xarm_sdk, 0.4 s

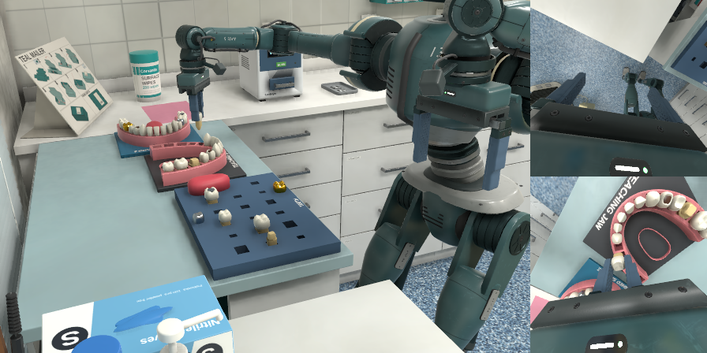R 407 -512 129, 0 1 -100, 73 69 0, 21. L 391 329 251, 0 0 -100, 0 -100 0, 110. Base. Camera 953 765 530, -47 -79 -40, -85 52 -3
right.set_servo_cartesian([406.6, -512.1, 128.6, 179.7, -0.2, 133.5])
right.set_gripper_position(164)
left.set_servo_cartesian([391.1, 328.9, 251.3, 179.9, 0.0, 0.1])
left.set_gripper_position(850)
base.move(0.0, 0.0, 0.0)

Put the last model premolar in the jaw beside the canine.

right.set_servo_cartesian([406.2, -512.2, 119.2, 179.7, -0.2, 134.0])
right.set_gripper_position(2)
